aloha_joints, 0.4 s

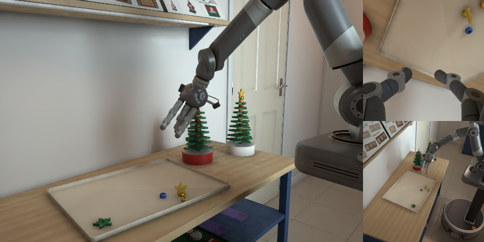R joints -34 18 -17 114 18 30 -134, 608 224 231, 36 23 -90, -56 83 -1, 40, tips 0 -33 176, 30 125 157, 0 30 178, -30 125 157. Torso joints 731. Base. Camera -318 916 482, 78 -59 -20, -60 -80 -1
[-0.594, 0.321, -0.290, 1.989, 0.322, 0.519, -2.334, 0.26, 0.000, -0.033, 0.176, 0.030, 0.125, 0.157, 0.000, 0.030, 0.178, -0.030, 0.125, 0.157, 0.731, 0.000, 0.000, 0.000]

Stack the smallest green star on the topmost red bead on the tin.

[-0.663, 0.395, -0.201, 1.948, 0.351, 0.501, -2.387, 0.26, 0.000, -0.033, 0.176, 0.030, 0.124, 0.157, 0.000, 0.031, 0.179, -0.030, 0.125, 0.156, 0.731, 0.000, 0.000, 0.000]
